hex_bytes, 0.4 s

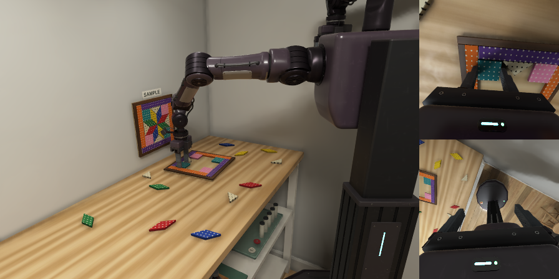R 480 56 1084, 0 100 0, 100 0 -7, 110. L -141 500 1111, 0 100 0, 47 0 89, 48. Base. Camera 528, -1 33 94, 100 4 0

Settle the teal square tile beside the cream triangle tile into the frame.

80080080080080080000080F7EE7FE7FE80B8016CE800800800
